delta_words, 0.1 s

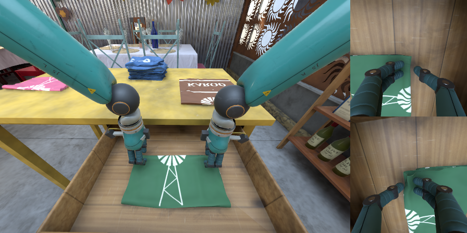R 118 365 235, -1 100 7, -4 7 -100, 19, tips 0 -18 145, 12 17 147, -12 18 146. L -117 366 246, 0 100 7, 5 -7 100, 20, tips 0 19 145, 12 -17 147, -12 -18 146. Base. Head 0 38. Camera 1054, 0 62 79, 100 0 0

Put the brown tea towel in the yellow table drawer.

R right 1 down 1 away 13 tipaway 4 close 1t500500500i500500500m500500500 L right 1 down 1 away 13 tipaway 4 tipright 1 open 1t500500500i500499501m500500500 B500500500 E500499
